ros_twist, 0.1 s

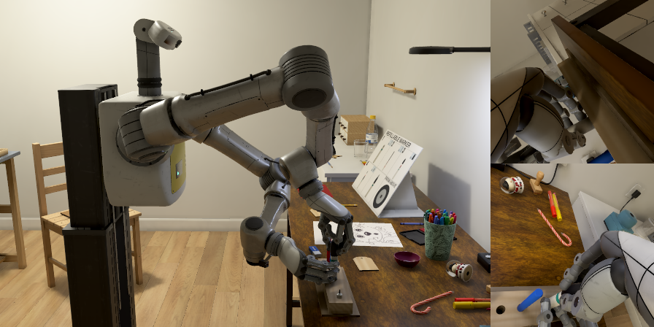R 545 -134 123, 0 0 -100, 84 -54 0, 8, tips 16 37 133, 26 56 134, 6 67 135, -11 43 66. L 539 -141 59, 98 8 -20, -7 99 10, 11, tips 16 -33 134, 31 -60 135, 6 -60 135, -11 -59 131. Base. Camera 368 -1306 622, -4 97 -23, 100 4 -1

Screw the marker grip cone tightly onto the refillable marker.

right_twist: {linear: {x: 0.000, y: -0.006, z: 0.001}, angular: {x: 0.06, y: -0.05, z: -1.51}}
right_gripper: {position: 0.000}
right_thumb: {thumb_x: -0.009, thumb_y: 0.004, thumb_z: -0.001}
right_index: {index_x: 0.000, index_y: 0.000, index_z: 0.000}
right_middle: {middle_x: 0.000, middle_y: 0.000, middle_z: 0.000}
right_ring: {ring_x: 0.000, ring_y: 0.010, ring_z: -0.012}
left_twist: {linear: {x: 0.000, y: 0.000, z: 0.000}, angular: {x: 0.00, y: 0.00, z: 0.00}}
left_gripper: {position: 0.000}
left_thumb: {thumb_x: 0.000, thumb_y: 0.002, thumb_z: 0.009}
left_index: {index_x: 0.005, index_y: -0.013, index_z: 0.016}
left_middle: {middle_x: 0.000, middle_y: 0.000, middle_z: 0.000}
left_ring: {ring_x: 0.000, ring_y: 0.000, ring_z: 0.000}
cmd_vel: {linear: {x: 0.000, y: 0.000}, angular: {z: 0.00}}
